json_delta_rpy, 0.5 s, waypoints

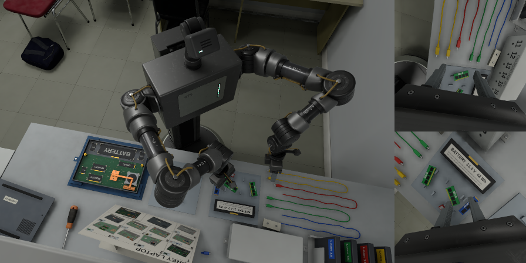R 450 -39 92, 30 12 -95, 32 -95 -2, 38. L 506 171 123, 32 -7 -95, 76 -58 30, 65. Base. Camera 643 -290 1239, -39 20 -90, 46 89 0

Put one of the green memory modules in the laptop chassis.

{"right": {"position": {"x": 0.9, "y": 36.8, "z": -45.1}, "rotation": {"roll": -1.2, "pitch": -0.6, "yaw": 7.3}}, "left": {"position": {"x": -0.5, "y": -0.8, "z": 0.6}, "rotation": {"roll": -6.5, "pitch": 2.7, "yaw": 20.8}}}
